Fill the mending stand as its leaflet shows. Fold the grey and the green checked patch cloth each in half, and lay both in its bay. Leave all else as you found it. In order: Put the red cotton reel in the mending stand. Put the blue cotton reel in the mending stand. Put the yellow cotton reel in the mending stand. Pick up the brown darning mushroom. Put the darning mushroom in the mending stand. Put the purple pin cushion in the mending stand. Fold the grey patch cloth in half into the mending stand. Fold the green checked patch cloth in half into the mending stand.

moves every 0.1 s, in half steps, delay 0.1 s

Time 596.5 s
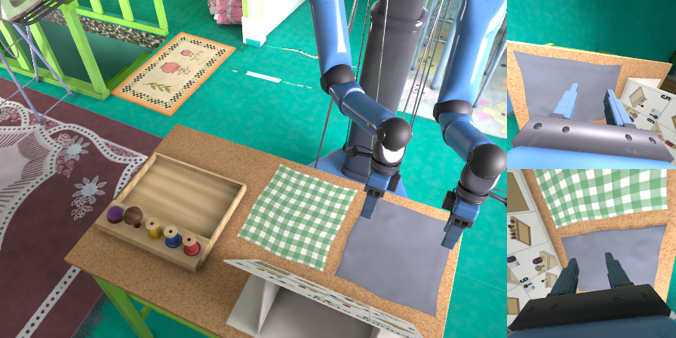C550 R566732409486596474543529585050e554695499 L611731386487596474456470415049e632706474

hold
hold
hold
hold
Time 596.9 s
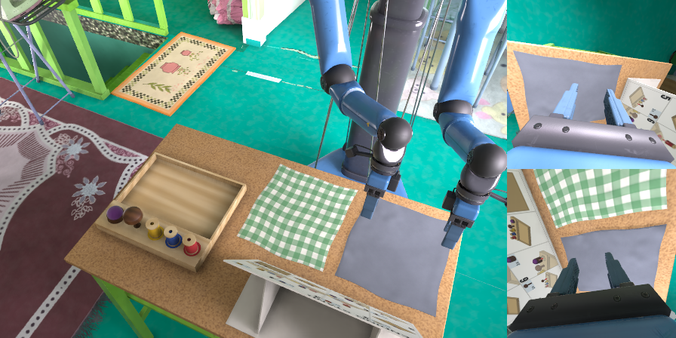C550 R567731409486596474543529585050e554695499 L612731386486595474456470415049e632706474

R498520500507500497500 L500520500507500497500
R500542500514500492500 L502542500514500492500
R500564498521500488500 L505564497523498488500
R500578498525500485500 L505580497527498487500
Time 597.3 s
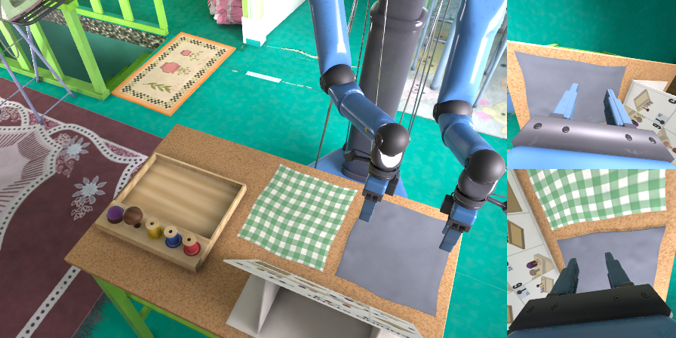C550 R567738409490598481544522587050e553693495 L612737386490598481455478413049e631705470

R498582498525498485500 L504584499525498486500
R500578500523498488500 L504578499523500488500
R500564502514500492500 L502566500514500492500
R500550502 L502552502505500497500
